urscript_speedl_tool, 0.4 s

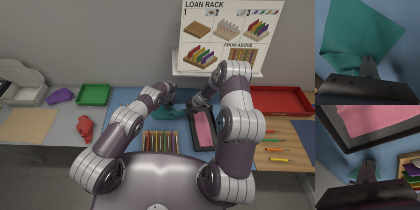R 192 778 454, -24 96 12, -12 9 -99, 2. L 70 860 529, -3 100 -2, 66 3 75, 2. Base. Head 5 57. Camera 1675, 0 84 54, 100 0 0

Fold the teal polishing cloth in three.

speedl(in_tool([0.000, 0.000, 0.000, 0.00, 0.00, 0.00]), a=5) # right
rq_move(255) # right
speedl(in_tool([0.001, 0.003, 0.000, 0.00, 0.00, 0.00]), a=5) # left
rq_move(253) # left
set_base([0.000, 0.000, 0.000])
set_head([0.00, 0.00])
